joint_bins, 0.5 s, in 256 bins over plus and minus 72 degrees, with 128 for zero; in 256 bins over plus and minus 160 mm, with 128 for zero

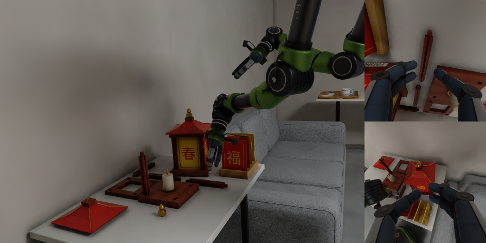R joints 0 14 105 64 -106 53, 600 -48 1216, 54 54 -64, 71 -71 0, 13, tips 0 -16 145, 12 14 146, -12 14 146. L joints -12 11 66 -36 -95 -43, 526 207 892, 22 7 -97, -46 89 -4, 30, tips 0 24 145, 12 -23 147, -12 -23 147. Torso joints 841. Base. Camera -312 1000 1299, 77 -61 -19, -63 -77 -8

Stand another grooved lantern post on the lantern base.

128 128 128 128 128 128 27 128 128 128 128 128 128 128 128 128 127 130 121 127 132 130 62 128 128 128 128 128 128 128 128 128 128 128 128 128
